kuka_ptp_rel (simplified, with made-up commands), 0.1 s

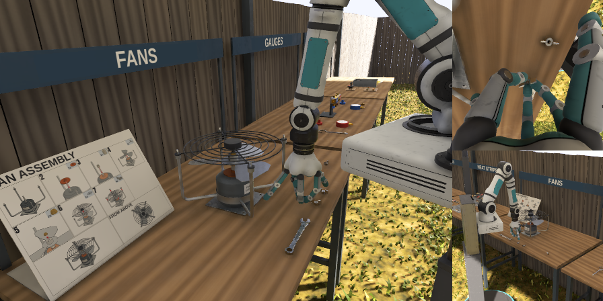R joints -28 28 142 -1 9 -134, 333 147 56, 0 0 -100, -95 31 0, 10, tips 0 -13 146, 105 -34 135, 8 10 146, -7 10 146, -101 -33 139. Torso joints 791. Base. Camera -227 779 526, 78 -51 -35, -57 -82 -6

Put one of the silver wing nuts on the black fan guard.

PTP_REL {A1 -0.91, A2 -3.67, A3 0.96, A4 -0.12, A5 2.64, A6 -6.69}
GRIP(0.0)
SET_index({index_x -1.8, index_y 0.6, index_z 0.6})
